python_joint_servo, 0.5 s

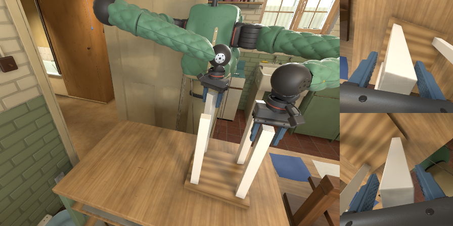R joints 103 13 -105 117 -84 73 124, 543 156 344, 0 0 -100, -37 -93 0, 60. L joints 89 63 -91 111 88 -88 -123, 723 373 344, 0 0 -100, 16 -99 0, 60. Torso joints 927. Camera 1242 252 700, -78 -34 -53, -41 91 3
right.servo_j([1.798, 0.221, -1.838, 2.046, -1.474, 1.278, 2.157])
right.gripper.move(0.060)
left.servo_j([1.548, 1.107, -1.593, 1.933, 1.538, -1.531, -2.150])
left.gripper.move(0.060)
torso.move(0.927)

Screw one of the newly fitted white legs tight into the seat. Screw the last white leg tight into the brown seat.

right.servo_j([1.768, 0.228, -1.811, 2.047, -1.491, 1.310, 1.150])
left.servo_j([1.558, 1.110, -1.605, 1.936, 1.543, -1.524, -1.140])
